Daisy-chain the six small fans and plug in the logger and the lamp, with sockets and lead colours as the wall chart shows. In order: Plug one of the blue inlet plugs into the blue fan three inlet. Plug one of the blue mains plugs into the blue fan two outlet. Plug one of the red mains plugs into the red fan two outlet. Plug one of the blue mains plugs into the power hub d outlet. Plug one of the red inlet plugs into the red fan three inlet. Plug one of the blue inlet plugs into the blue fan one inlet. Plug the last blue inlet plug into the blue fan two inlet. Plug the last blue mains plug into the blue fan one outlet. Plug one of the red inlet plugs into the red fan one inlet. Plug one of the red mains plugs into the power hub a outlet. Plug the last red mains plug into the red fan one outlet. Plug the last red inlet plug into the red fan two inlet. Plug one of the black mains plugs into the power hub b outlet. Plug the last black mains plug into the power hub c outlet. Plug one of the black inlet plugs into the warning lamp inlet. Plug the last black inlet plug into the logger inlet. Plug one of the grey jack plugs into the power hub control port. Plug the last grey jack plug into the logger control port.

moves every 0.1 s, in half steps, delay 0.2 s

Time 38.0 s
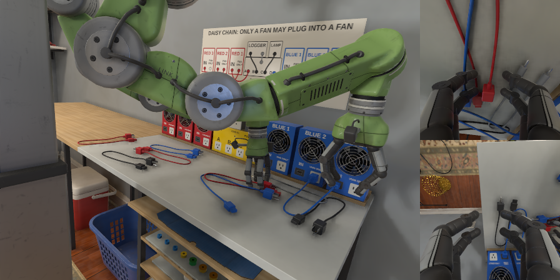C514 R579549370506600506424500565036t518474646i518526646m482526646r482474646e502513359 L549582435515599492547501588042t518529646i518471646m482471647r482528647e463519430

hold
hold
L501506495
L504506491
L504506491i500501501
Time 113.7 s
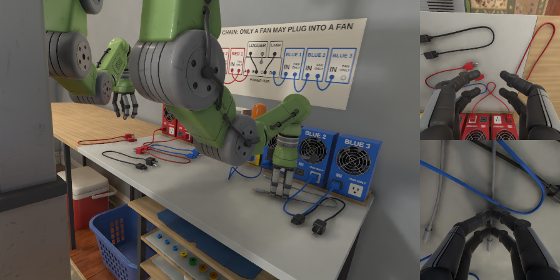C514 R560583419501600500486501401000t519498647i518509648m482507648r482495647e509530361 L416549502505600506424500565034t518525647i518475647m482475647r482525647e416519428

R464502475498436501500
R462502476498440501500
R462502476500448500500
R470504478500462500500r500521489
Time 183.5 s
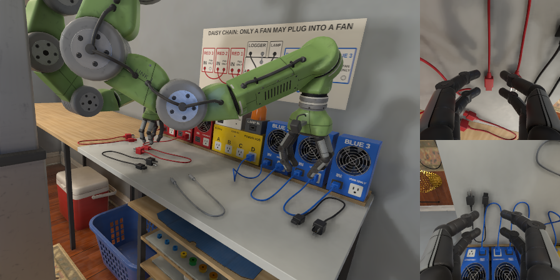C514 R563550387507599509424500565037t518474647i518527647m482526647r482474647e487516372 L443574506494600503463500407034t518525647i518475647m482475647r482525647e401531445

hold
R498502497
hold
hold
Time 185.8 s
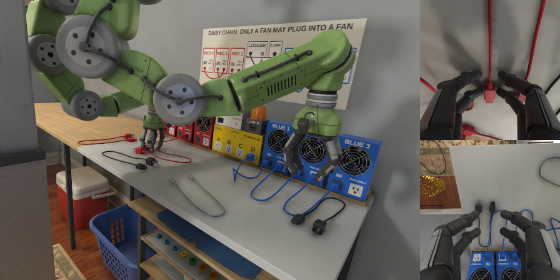C514 R563549382506600507424500565037t518474647i518527647m482526647r482474647e487515371 L444584507494600502463500407025t518520646i518479646m482481647r482519647e401534445

Lt500495500i500504500m500500499r500500499
Lt500495500i500504500r500500499
Lt500495500i500504500m500500499
Lt500495500i500504500
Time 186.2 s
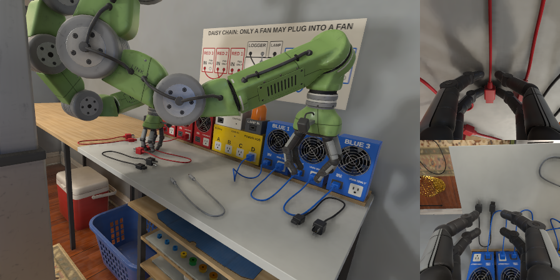C514 R563549382506600507424500565037t518474647i518527647m482526647r482474647e487515371 L444584507494600502463500407014t518514646i518483646m482482647r482518647e401534445

Lt500496500i500504500
Lt500496500i500504500
Lt500496500i500504500
Lt500496500i500504500
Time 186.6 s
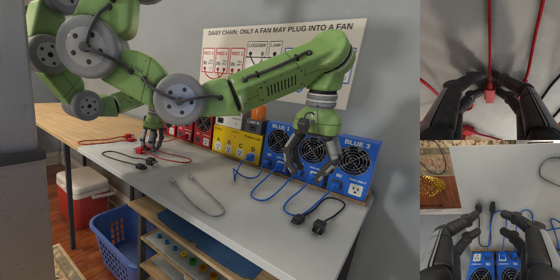C514 R563549382506600507424500565037t518474647i518527647m482526647r482474647e487515371 L444584507494600502463500407005t518509646i518488646m482482647r482519647e401534445

Lt500495500i500505500
Lt500494500i500505500
L498506501i500506499
Lt500492496i500510496m500508497r500492497
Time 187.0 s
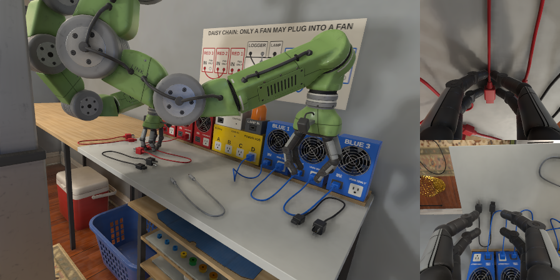C514 R563549382506600507424500565037t518474647i518527647m482526647r482474647e487515371 L444583507494600502463500407002t518507648i518489647m482482647r482519647e401534445

Lt500480489i500527486m500525489r500475489
Lt500471481i500540474m500538479r500462479
Lt500467478i500543469m500541475r500459475
L498506501
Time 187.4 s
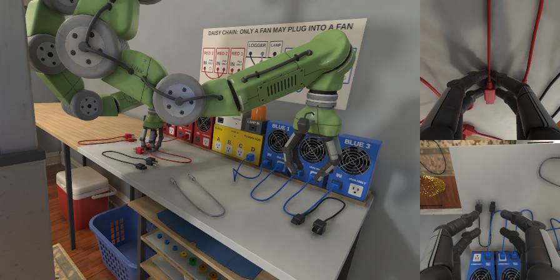C514 R563549382506600507424500565037t518474647i518527647m482526647r482474647e487515371 L444583507494600502463500407001t518507648i518490647m482484646r482516646e401534445

L498496501
L498484501i500542470
L499462498501508502500
L500446496500522500500
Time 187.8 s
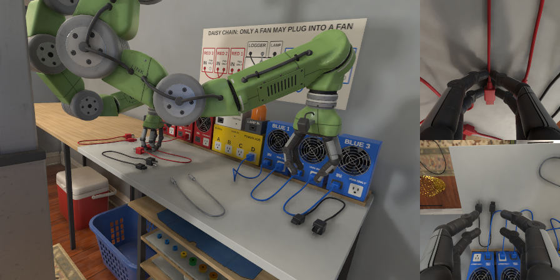C514 R563549382506600507424500565037t518474647i518527647m482526647r482474647e487515371 L444583507494600502463500407000t518506648i518490647m482484646r482515645e401534446

L509436495500542500500
R499502498 L520434498500558500500
L533446501500568500500
L543464505498572501500
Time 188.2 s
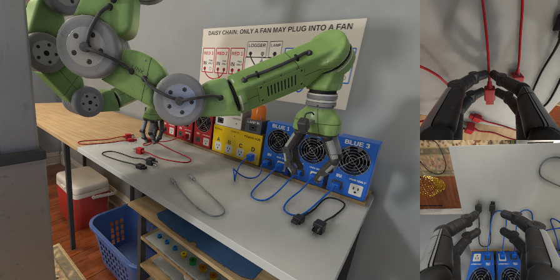C514 R563549382506600507424500565037t518474647i518527647m482526647r482474647e487515371 L445571506495600504444500417000t519506648i518490647m482484646r482515645e402529446

L550482509497572499500
L551492511499572498500
L548500510499572498500
L546506510499574498500
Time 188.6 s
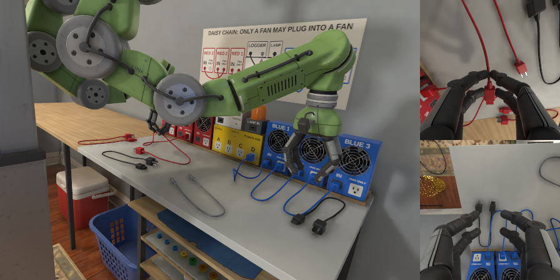C514 R563549382506600507424500565037t518474647i518527647m482526647r482474647e487515371 L454564508497600505411499454000t519506648i518491647m482484646r482515645e407524450

L547510512499572498500
L549514515499572498500e527482521
L548522518500572500500e530482522
L547532520500572500500
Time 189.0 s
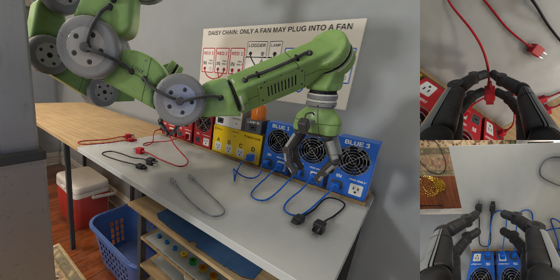C514 R563549382506600507424500565037t518474647i518527647m482526647r482474647e487515371 L465565510500600505400499505000t519506648i518491647m482484646r482515645e413522455

L548538525499568498500
L546536530501562497500
L541530533501544497500
L533520531501524497500
